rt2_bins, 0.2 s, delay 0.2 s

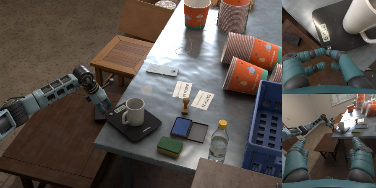R 371 -62 276, 29 94 -19, 88 -34 -32, 112, tips 19 -66 131, 19 66 131, -19 66 131, -19 -66 131. L 590 523 62, 41 -1 -91, -3 -100 0, 0, tips 1 0 132, 19 -13 106, -19 -13 106, -19 13 106. Camera 210 -642 1163, 32 69 -64, 90 -43 -1

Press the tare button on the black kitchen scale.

0 128 128 128 128 128 128 0 128 128 128 128 128 128 128 128 128 128 128 128 128 128 122 128 128 128 255 128 128 128 128 128 128 128 128 128 128 128 128
